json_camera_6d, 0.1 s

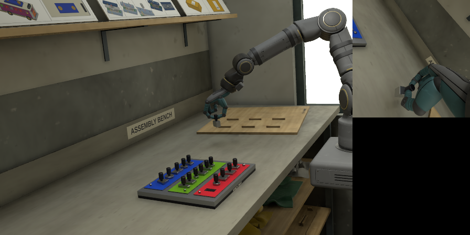R 140 7 1479, 9 97 22, -97 4 22, 3, tips 15 27 90, 15 47 92, 5 38 52. Base. Camera 433, -10 -97 -21
{"arm": {"position": [0.140, 0.007, 1.479], "rotation": [-0.210, 0.234, -0.949, -0.974, 0.037, 0.224], "gripper": 0.003, "thumb": [0.015, 0.027, 0.090], "index": [0.015, 0.047, 0.092], "middle": [0.005, 0.038, 0.052]}, "base": [0.000, 0.000, 0.000]}

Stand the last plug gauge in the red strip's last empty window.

{"arm": {"position": [0.115, 0.025, 1.403], "rotation": [-0.116, 0.221, -0.968, -0.990, 0.053, 0.131], "gripper": 0.000, "thumb": [0.015, 0.032, 0.088], "index": [0.016, 0.042, 0.089], "middle": [0.005, 0.038, 0.053]}, "base": [0.000, 0.000, 0.000]}
